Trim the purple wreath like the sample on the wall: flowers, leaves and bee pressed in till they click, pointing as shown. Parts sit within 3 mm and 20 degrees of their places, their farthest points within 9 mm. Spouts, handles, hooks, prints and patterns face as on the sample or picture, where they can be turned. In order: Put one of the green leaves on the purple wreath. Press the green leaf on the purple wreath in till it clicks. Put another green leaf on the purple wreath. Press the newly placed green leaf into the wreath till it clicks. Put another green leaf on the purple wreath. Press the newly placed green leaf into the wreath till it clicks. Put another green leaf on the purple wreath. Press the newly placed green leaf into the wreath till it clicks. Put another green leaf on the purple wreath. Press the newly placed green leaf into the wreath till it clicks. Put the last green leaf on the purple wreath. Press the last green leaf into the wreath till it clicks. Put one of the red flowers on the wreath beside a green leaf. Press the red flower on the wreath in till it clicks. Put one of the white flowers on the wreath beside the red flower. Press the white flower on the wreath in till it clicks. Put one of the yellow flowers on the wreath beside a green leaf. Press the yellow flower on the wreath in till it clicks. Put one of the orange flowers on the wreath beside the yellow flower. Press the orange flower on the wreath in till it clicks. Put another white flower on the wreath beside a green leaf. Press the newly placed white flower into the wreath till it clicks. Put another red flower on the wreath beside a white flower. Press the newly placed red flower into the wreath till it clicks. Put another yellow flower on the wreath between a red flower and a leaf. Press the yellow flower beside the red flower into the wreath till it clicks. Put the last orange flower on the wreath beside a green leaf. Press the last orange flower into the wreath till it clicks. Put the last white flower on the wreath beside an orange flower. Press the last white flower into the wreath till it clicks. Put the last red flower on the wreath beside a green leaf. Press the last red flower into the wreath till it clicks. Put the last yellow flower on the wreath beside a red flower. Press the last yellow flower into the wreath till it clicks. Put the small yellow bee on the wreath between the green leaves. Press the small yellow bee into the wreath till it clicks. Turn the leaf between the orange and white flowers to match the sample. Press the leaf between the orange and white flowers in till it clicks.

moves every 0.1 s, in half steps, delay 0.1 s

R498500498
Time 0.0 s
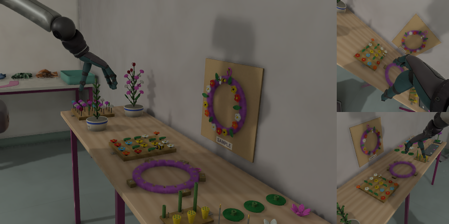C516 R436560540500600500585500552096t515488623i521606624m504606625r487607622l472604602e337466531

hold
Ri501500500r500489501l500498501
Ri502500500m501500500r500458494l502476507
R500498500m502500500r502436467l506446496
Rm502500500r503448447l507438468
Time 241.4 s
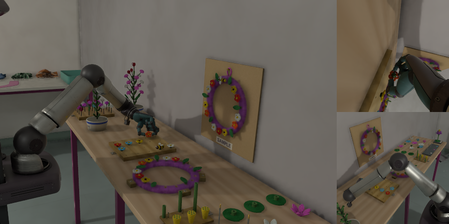C516 R481633611520551416597500523016t517524606i517566608m506544568r490542559l478540554e423556574

R498512500
R498506504
R496502508
R496498510t500502499i500497499r500500501l501500501
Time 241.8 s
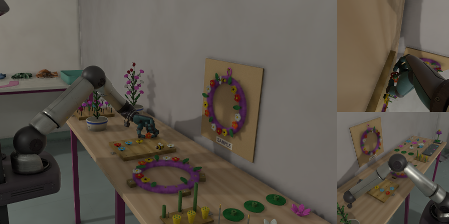C516 R481636612520551416597500523014t517525606i518565607m506544568r490542559l478540554e424557575

R498496508t500501500i500499500m500499501
R498498504t499497500i499505500m500499503r500500502l501500502
Rt499493501i498511501m500500505r500501503l500499504
Rt499492501i499512500m500500506r500501503l500499504
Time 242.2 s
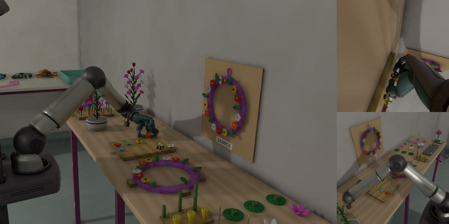C516 R481636613520551416597500523015t517524606i517566607m506543569r490542561l479540556e424558576

Ri499508500r500500502
Rr500500502
Rr500499501
Rr500499501
hold
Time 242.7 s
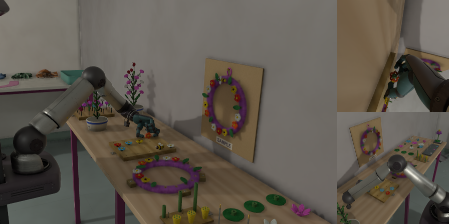C516 R481636613520551417597500523027t516517607i516576608m506544575r490541565l478539559e424558576

Rr500499501
hold
Rr500499501
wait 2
R500490498
R500476498
R500462498
R500454498
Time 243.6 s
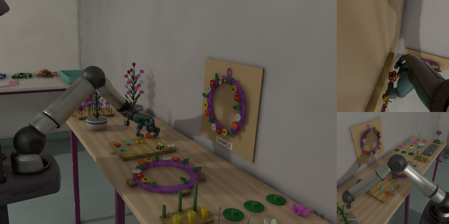C516 R481634613520551416597500523027t516517607i516576608m506544575r490540566l478539559e424558576

R498456496508500502500
R498466492522500504500
R500474488534500509500
R500480486542500511500e501454432
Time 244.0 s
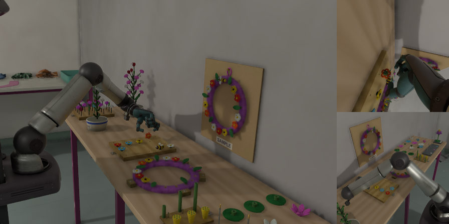C516 R481628613519556420597500523027t516517607i516576608m506544575r490540566l478539559e422554573

R500482486546500511500
R500482486546500511500
R500482486546500511500
R500484486546500511500
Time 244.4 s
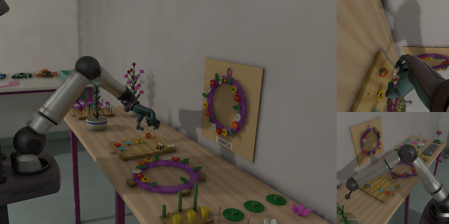C516 R481626612516575435597500523027t516517607i516576608m506544575r490540566l478539559e422546562

R500484484548500511500
R500484484548500511500
R500484482548500511500
R500486484546500511500
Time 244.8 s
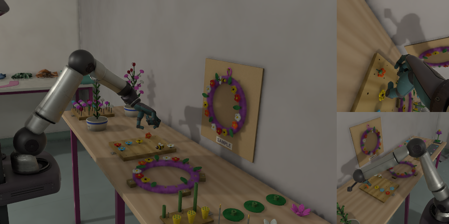C516 R481625611511588453597500523027t516517607i516576608m506544575r490540566l478539559e419540551

R500486484546500511500e477472432
R500486484546500511500e477476434
R500486482546500511500
R502488482548500511500
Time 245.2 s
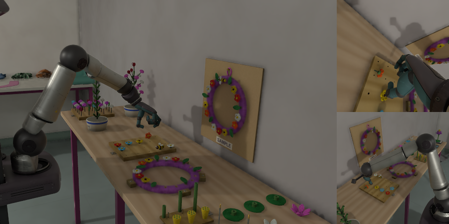C516 R481623610506597476597500524027t516517607i516576608m506544575r490540566l478539559e415535540

R500490486540500511500
R500492490526500507500
hold
hold
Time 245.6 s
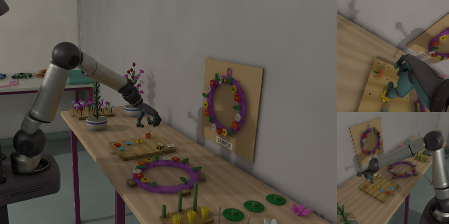C516 R481622608500600499597500523027t516517607i516576608m506544575r490540566l478539559e411532532

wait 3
Rt501498504i500503506m500500504
Rt502491512i501513514m499505522
Rt501481516i503522516m498528543
Rt498475512i505523510m498552544
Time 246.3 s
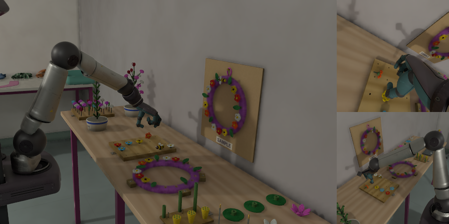C516 R481622608500600500597500523032t517515612i516581615m507543581r490540566l478539559e411532532

Rt499481505i506515503m500555528
Rt499489500i505506500m503533508
Rt499496499i503502500m502517500
hold
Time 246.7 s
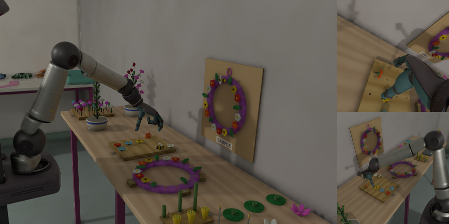C516 R481622608500600500597500523096t516490624i522605624m505599626r490540566l478539559e411532532

hold
R500500504500498500500t500505501i500494501m500494500
R502502510500496500500t500511501i500488500m500488500
R504504514500494500500t500515501i500490500m500488500
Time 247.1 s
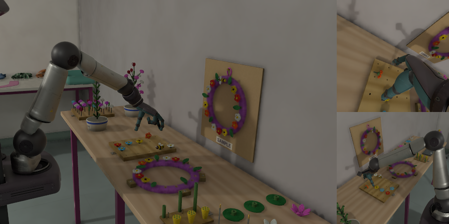C516 R481622608500600500597500524096t515489623i523602625m506604625r490540566l478539559e411532532

R504504516500494500500t500513500m500488500
R504504516502494500500t500511500i501492499m500488500
R504504516502494500500t500513500i500489500m500488500
R504504516502494500500t500513500i500488500m500488500
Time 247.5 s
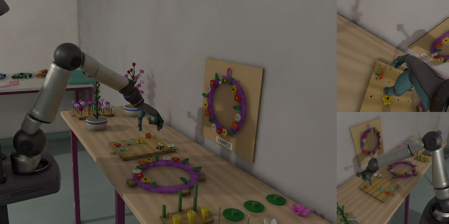C516 R482622611500600500596500527068t515506624i523591625m506588625r490540566l478539559e413533533

R504504516500492500500i500489500m500495500
R504504518500492500500t500502500i500495500m500495500
R504504518500492500500t500498500i500499500m500499500
R504504516500494500500t500503499i500499499m500496499r500500499
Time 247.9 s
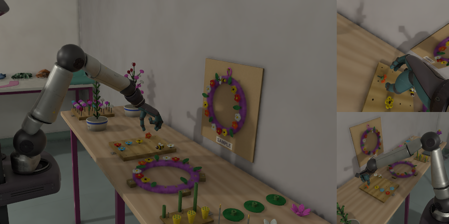C516 R482623613500600500595500530045t515518624i524577626m506578626r490540566l478539559e415534534

R504504516500494500500t500502500i500498500m500498500r500501500
R504504516500494500500t500504500i500497500m500498500r500500499
R504504516500492500500t500499500i500501500m500501500r500500501
R504504516500492500500t500499500i501500500m500501500
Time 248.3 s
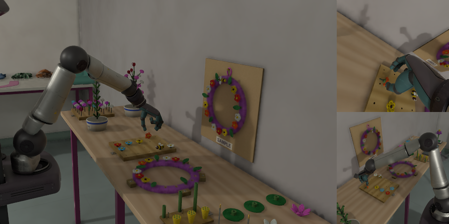C516 R483624616500600500594500533041t515519624i524575625m506575625r490540566l478539559e418535535

R504504516500492500500t500499500i500501500
R504504516i500499500
R504504516502494498500
R504504516502494500500m500499500
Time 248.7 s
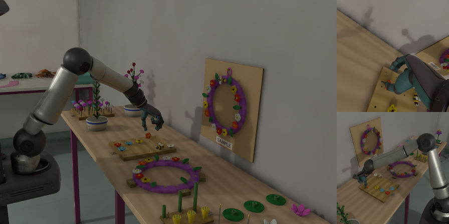C516 R484625619500600500593501538042t515518624i524576625m506576625r490540566l478539559e420537536

R502506516500492500500
R502514512500494500500
R500524506
R500526502
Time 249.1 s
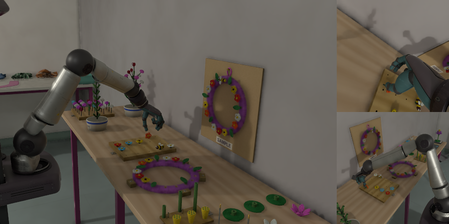C516 R484626622500600500591500541041t515518624i524575625m506575625r490540566l478539559e422538537

R498522498
R500518498
R498514498e510506502
R496506506
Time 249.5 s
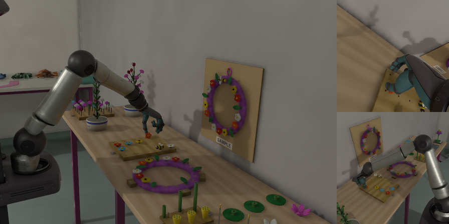C516 R484630623500600500591500541041t515518624i524575625m506575625r490540566l478539559e423539538

R492494512
R494476512
R496460506
R506448482
